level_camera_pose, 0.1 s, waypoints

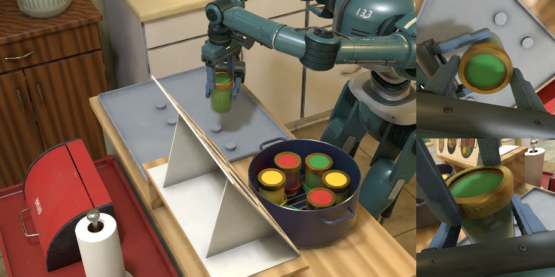R -10 977 1514, -17 19 -97, -98 0 17, 66. L -8 931 1520, -2 100 0, -66 -1 -75, 71. Base. Camera 1141, -3 60 80, 100 5 0
R498744628483519403402500517066 L498733630498600500434499425071 B500500500

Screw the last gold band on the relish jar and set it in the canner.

R498744628518519403402500482055 L498733631499600499400499508058 B500501500
